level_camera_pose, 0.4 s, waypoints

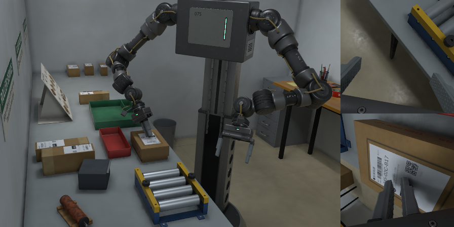R -77 678 1510, 40 82 -42, -57 58 59, 12. L 268 619 1189, -25 82 -52, -88 4 47, 110. Base. Camera 1570, 1 35 94, 100 -4 0
R481669628540582458443558559012 L567655547475582448412504547110 B500500500

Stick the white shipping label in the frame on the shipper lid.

R478667638540582459443557559050 L567654547476582448412503546110
